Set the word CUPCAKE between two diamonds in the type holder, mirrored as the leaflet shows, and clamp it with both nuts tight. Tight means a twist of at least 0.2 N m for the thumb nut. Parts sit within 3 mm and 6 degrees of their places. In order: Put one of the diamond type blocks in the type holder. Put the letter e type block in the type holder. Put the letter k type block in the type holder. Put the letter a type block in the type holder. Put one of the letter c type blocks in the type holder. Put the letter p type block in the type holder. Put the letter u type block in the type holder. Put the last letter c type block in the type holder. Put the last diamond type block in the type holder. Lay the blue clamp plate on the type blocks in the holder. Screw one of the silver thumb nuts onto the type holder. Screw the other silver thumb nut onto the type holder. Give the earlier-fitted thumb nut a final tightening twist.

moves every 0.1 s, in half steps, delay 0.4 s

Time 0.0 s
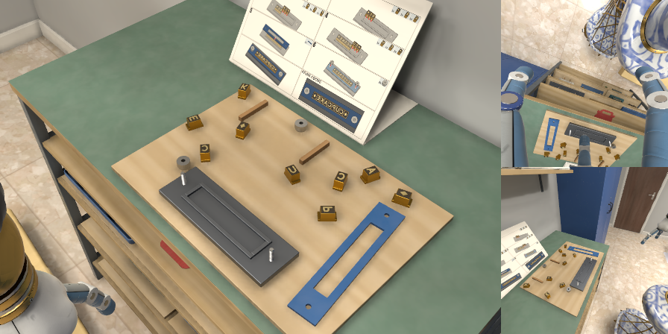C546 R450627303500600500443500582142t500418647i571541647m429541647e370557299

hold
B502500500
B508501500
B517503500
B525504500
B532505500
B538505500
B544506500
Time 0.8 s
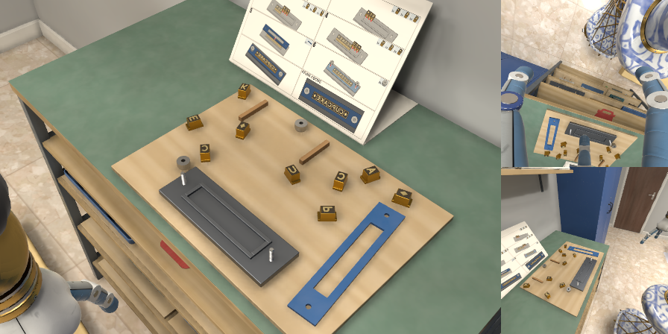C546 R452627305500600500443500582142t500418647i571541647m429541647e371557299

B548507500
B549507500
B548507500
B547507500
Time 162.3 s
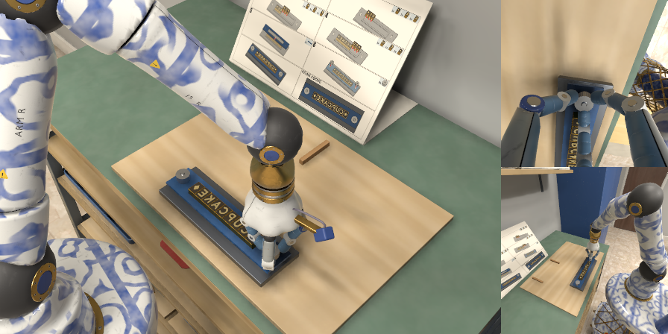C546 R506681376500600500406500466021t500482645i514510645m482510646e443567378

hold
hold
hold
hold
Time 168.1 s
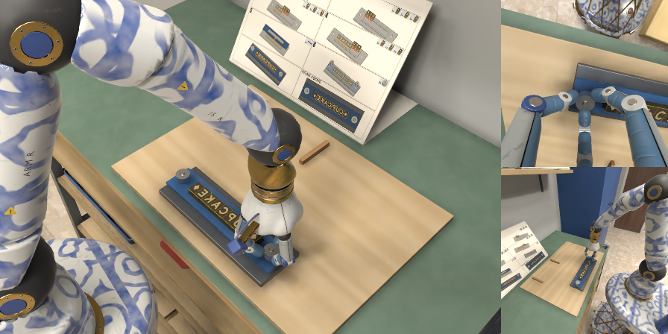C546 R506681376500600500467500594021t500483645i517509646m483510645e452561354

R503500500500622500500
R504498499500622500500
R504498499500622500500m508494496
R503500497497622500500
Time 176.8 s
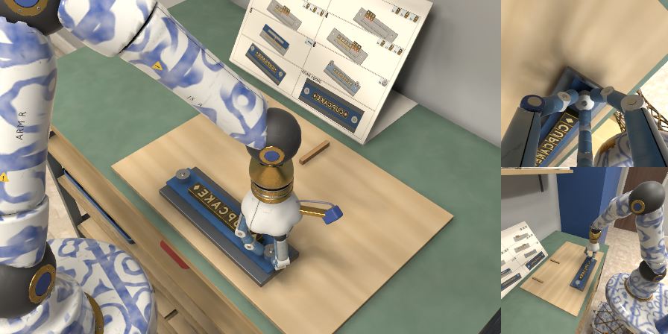C546 R506681377500600501427500431020t500482645i517507645m485510646e444566376

Ri476499488m520476483
hold
Ri476501488m519474483
Rt500513494i483497491m518482487
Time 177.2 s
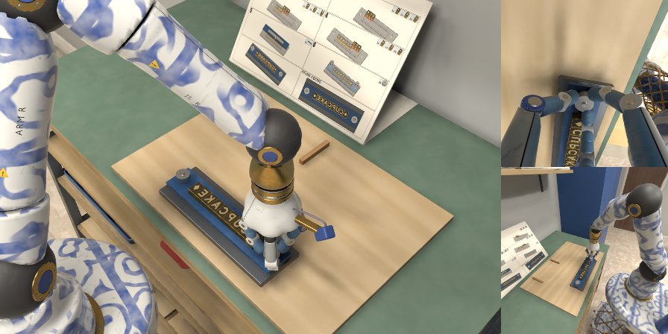C546 R506681376500600501407500464020t500483645i516504645m486514646e443567380

R502498499500498500500t500504498i494500498m506493497
R502498499500496500500t500499500i501500500m500501500
R502498499500494500500t500499500m499501500
Rt500498500i501501500
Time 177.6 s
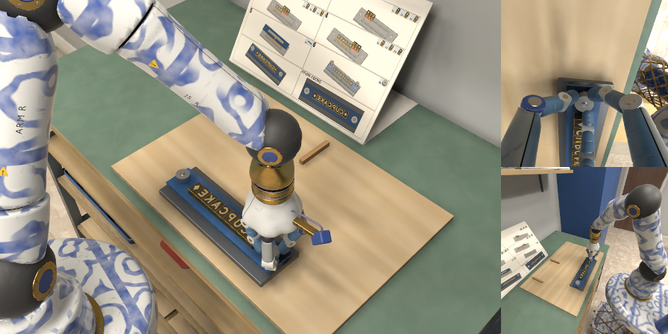C546 R506681376500600501405500469020t500483645i516504644m486514646e443567380

R500500497499496498500i501501500m500500499
R500500497499492498500
R500500500498478501500
R500500500498460501500t500501500
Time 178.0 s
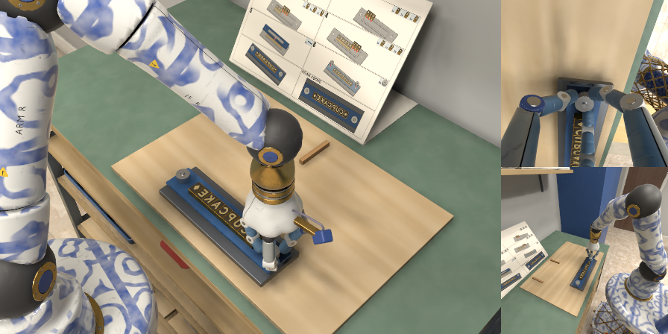C546 R506681376500600501406500467024t500481645i518505645m484516647e443567380

R500498500500430500500m501499500
R500496500501402502500
R500496500501388502500
R498498501500386500500
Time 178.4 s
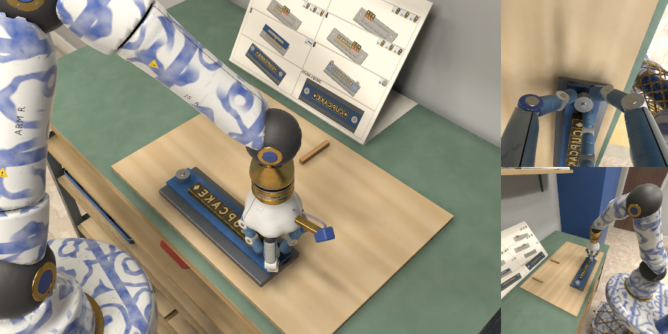C546 R506681376500600500409500460026t500480645i519505645m483517646e443567380

R497498500500386500500t500501499
R499498498500386500500
R502498499501384502500
R500500500501384502500t500503499
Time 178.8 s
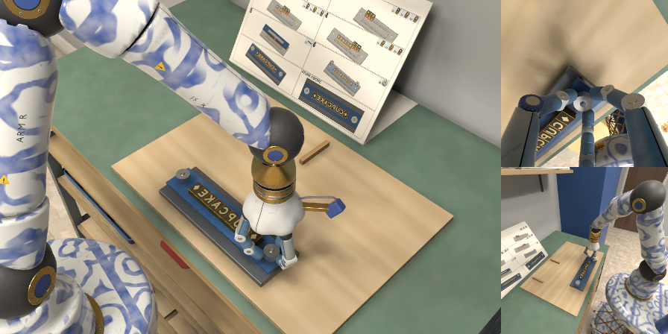C546 R506681376500600500451500413026t500480645i519505645m484516646e445565373

R499500498500384500500
R499500498500386500500t500504499
R499500498501386502500
R502502499501386502500t500504498
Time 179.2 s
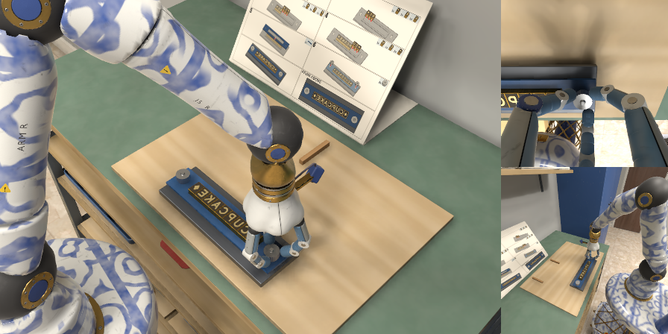C546 R506680376500600500532500405026t500479645i519505645m484516646e447563367

R502504499500384500500i499499499
R502504499500394500500
R502502499500432500500
R502500499500474500500t500504499
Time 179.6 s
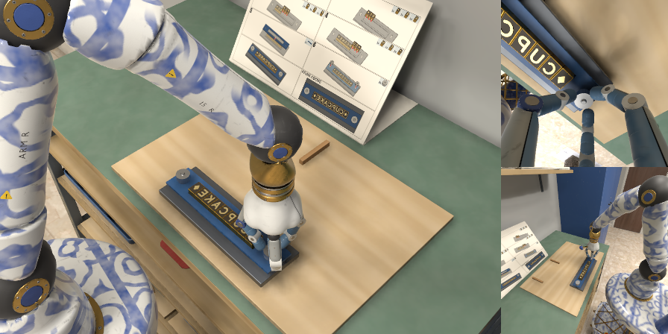C546 R506680376500600500592500460026t500479645i519506645m484516646e449562363

Ri498498499
hold
Rt500498501i500504501m499494500
R502500499500504500500t500496501i501505501m501493500
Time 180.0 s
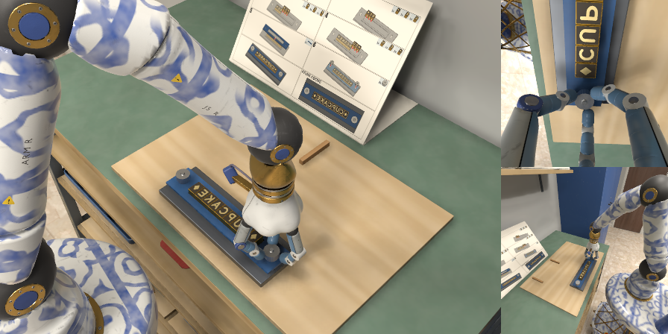C546 R506681376500600499596500529026t500480645i520507645m484516646e450562360

R500500500500506500500
R500500500500508500500t500499501i500502501m499499500
R500500500500514500500t500508497i490495496m508495495
R500500500500538500500t500516493i480489489m518489489
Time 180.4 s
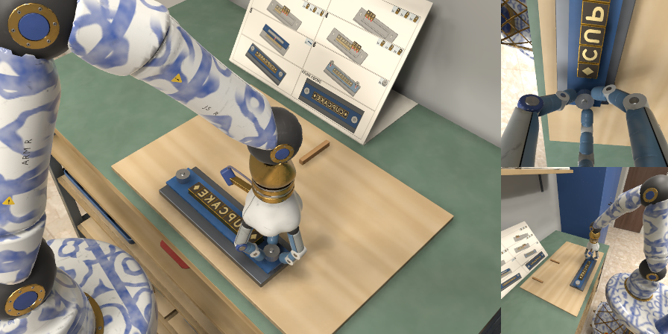C546 R506681376500600499595500531026t500479646i520509646m483512646e450562360

R500500500500562500500t500517492i478488487m520488487
R500498500500568500500i480489489
R498498501500562500500t500517492i478490487m517486488
R500498503500558500500t500519491i476489486m517484487
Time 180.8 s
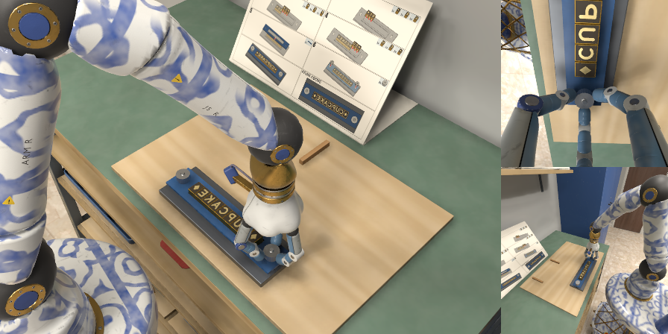C546 R506681376500600499597500522022t500480645i518510645m486508645e450562360

R500498503500554500500m516483487
R500498503502542499500m515481487
R500498500502528499500i477492487m515479486
R500498500500520500500
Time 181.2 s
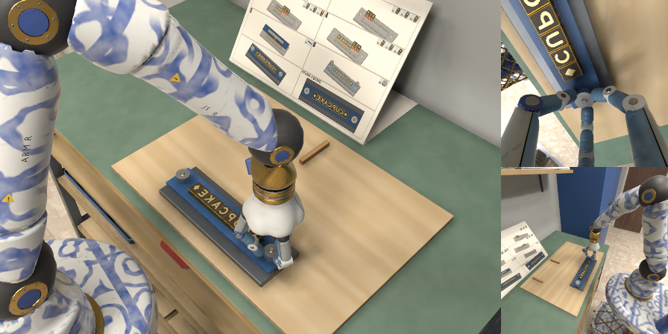C546 R506681375500600499597500477020t500480645i518508645m490511644e450562362

R500498500500520500500t500519490i476495487m513477486
R500498500500520500500i475496487m513476486
R500498500500520500500m513475486e495502509
R500498500499520498500i475497487m512474485
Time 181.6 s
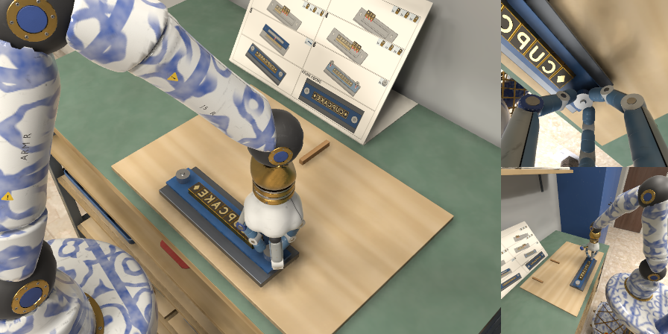C546 R506681376500600500588500452020t500480645i517505644m491513644e449562363

R500498500499520498500
R501500502500520500500
R501500502500520500500i474498487m517479485
R500500500500496500500
